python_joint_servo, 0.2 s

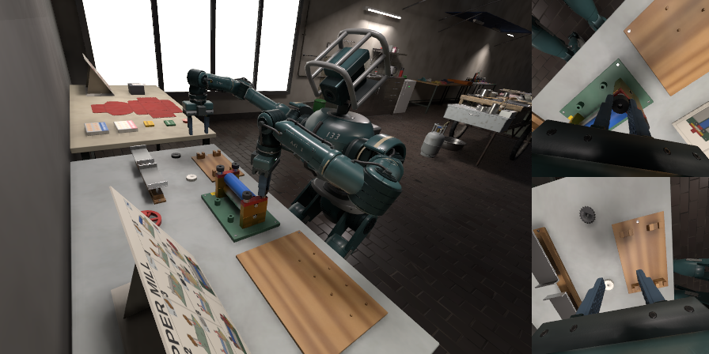R joints 132 66 -115 97 -73 102 -60, 426 -381 160, 0 -1 -100, -100 1 0, 55. L joints 100 29 -79 106 104 -102 -155, 398 77 128, -1 -1 -100, 81 59 -1, 25. Torso joints 267. Base. Camera 790 593 522, -53 -70 -48, -82 56 11
right.servo_j([2.300, 1.153, -2.013, 1.696, -1.268, 1.773, -1.053])
right.gripper.move(0.055)
left.servo_j([1.749, 0.507, -1.386, 1.847, 1.811, -1.777, -2.698])
left.gripper.move(0.025)
torso.move(0.267)
base.move(0.000, 0.000, 0.000)

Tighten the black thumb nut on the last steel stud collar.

left.servo_j([1.748, 0.509, -1.386, 1.846, 1.810, -1.778, -2.700])
left.gripper.move(0.022)
